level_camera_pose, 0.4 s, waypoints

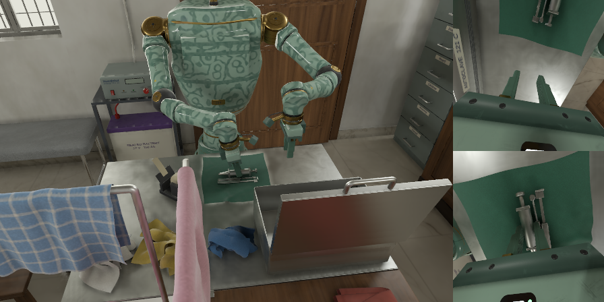R 21 741 885, 21 98 2, 9 0 -100, 22. L 196 645 874, -1 100 -1, -9 1 100, 36. Base. Camera 769, -2 59 81, 100 3 0
R505685471521598502509500400022 L549661468499600499491501600036 B500500500

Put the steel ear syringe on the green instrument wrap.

R505687471521598502509500400013
